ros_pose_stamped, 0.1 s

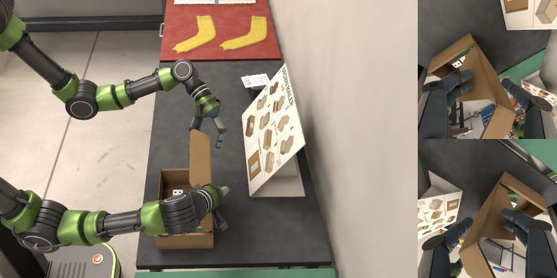R 656 -133 216, 7 50 -87, -82 -47 -34, 50, tips 0 -34 145, 12 33 147, -12 34 147. L 663 107 216, 5 -50 -86, 79 -51 34, 51, tips 0 34 146, 12 -33 146, -12 -35 147. Base. Camera 635 -803 1151, 2 70 -71, 100 -4 -1
right_pose: {position: {x: 0.6559, y: -0.1332, z: 0.2159}, orientation: {x: -0.852, y: 0.455, z: 0.089, w: 0.244}}
right_gripper: {position: 0.0504}
right_thumb: {thumb_x: 0.0000, thumb_y: -0.0341, thumb_z: 0.1455}
right_index: {index_x: 0.0115, index_y: 0.0326, index_z: 0.1467}
right_middle: {middle_x: -0.0115, middle_y: 0.0343, middle_z: 0.1468}
left_pose: {position: {x: 0.6625, y: 0.1069, z: 0.2160}, orientation: {x: 0.863, y: 0.432, z: -0.095, w: 0.244}}
left_gripper: {position: 0.0509}
left_thumb: {thumb_x: 0.0000, thumb_y: 0.0340, thumb_z: 0.1457}
left_index: {index_x: 0.0115, index_y: -0.0328, index_z: 0.1463}
left_middle: {middle_x: -0.0115, middle_y: -0.0352, middle_z: 0.1470}
base: {forward: 0.0000, left: 0.0000, turn_left: 0.000}

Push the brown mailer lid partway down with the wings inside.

right_pose: {position: {x: 0.6256, y: -0.1315, z: 0.2065}, orientation: {x: -0.851, y: 0.441, z: 0.037, w: 0.283}}
right_gripper: {position: 0.0498}
right_thumb: {thumb_x: 0.0000, thumb_y: -0.0342, thumb_z: 0.1455}
right_index: {index_x: 0.0115, index_y: 0.0321, index_z: 0.1466}
right_middle: {middle_x: -0.0115, middle_y: 0.0325, middle_z: 0.1468}
left_pose: {position: {x: 0.6322, y: 0.1067, z: 0.2068}, orientation: {x: 0.863, y: 0.416, z: -0.045, w: 0.284}}
left_gripper: {position: 0.0500}
left_thumb: {thumb_x: 0.0000, thumb_y: 0.0339, thumb_z: 0.1458}
left_index: {index_x: 0.0115, index_y: -0.0331, index_z: 0.1464}
left_middle: {middle_x: -0.0115, middle_y: -0.0326, middle_z: 0.1465}
base: {forward: 0.0001, left: 0.0002, turn_left: 0.000}
